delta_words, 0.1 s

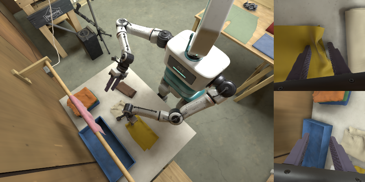R -220 862 418, -54 70 -46, 53 71 46, 50. L -93 1136 252, -2 99 -11, -65 7 75, 41. Base. Camera 1152, -3 91 42, 100 4 0

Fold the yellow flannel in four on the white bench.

R right 0 tipaway 0 L right 1 down 4 near 1 tipaway 0 B500500500
